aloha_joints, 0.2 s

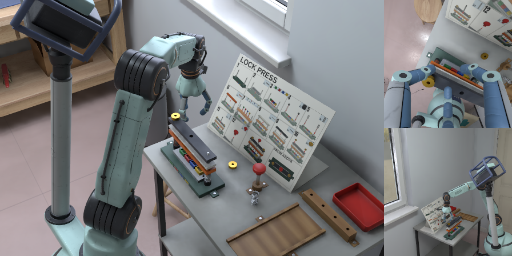R joints -32 7 98 -7 65 129, 382 227 979, 0 0 -100, -8 -100 0, 55, tips 0 -36 146, 31 18 147, -31 18 146. Torso joints 149. Base. Camera -353 -783 1990, 45 61 -65, 81 -59 0
[-0.561, 0.127, 1.707, -0.123, 1.138, 2.250, 0.39, 0.000, -0.036, 0.146, 0.031, 0.018, 0.147, -0.031, 0.018, 0.146, 0.149, 0.000, 0.000, 0.000]

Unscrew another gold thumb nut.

[-0.651, 0.092, 1.729, -0.128, 1.167, 2.758, 0.39, 0.000, -0.037, 0.146, 0.031, 0.018, 0.147, -0.031, 0.018, 0.146, 0.149, 0.000, 0.000, 0.000]
